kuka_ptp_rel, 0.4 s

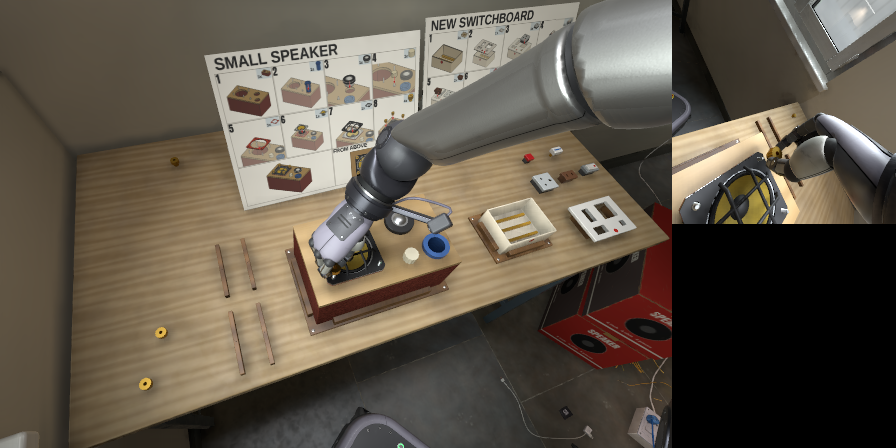R joints 146 18 -14 110 44 -46 -131, 431 -201 168, 0 0 -100, 26 97 0, 5, tips 12 27 104, 13 52 105, 6 38 53, -8 36 47. Torso joints 817. Base. Camera 346 -8 630, 23 -47 -85, -82 -57 9

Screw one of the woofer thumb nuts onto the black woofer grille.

PTP_REL {A1 -0.52, A2 0.40, A3 0.17, A4 -0.06, A5 0.03, A6 0.44, A7 -0.41}
GRIP(0.0)
